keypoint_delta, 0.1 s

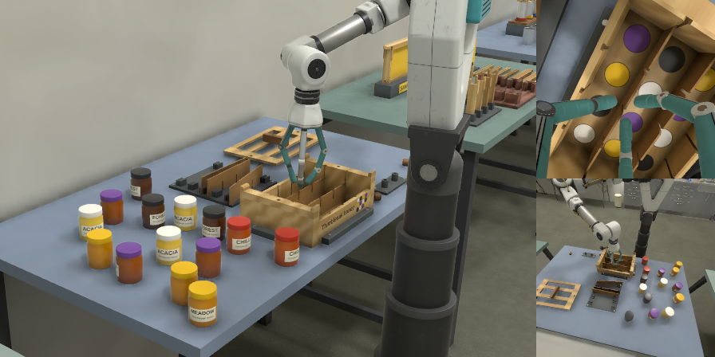R 101 720 1781, -2 100 1, 81 2 -58, 24, tips 0 -19 200, 16 9 199, -16 9 200. Base. Camera 800, 1 37 93, 100 -3 0

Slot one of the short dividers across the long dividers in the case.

R459486527496501501506500500t500499500i501500500m500500500 B500500500
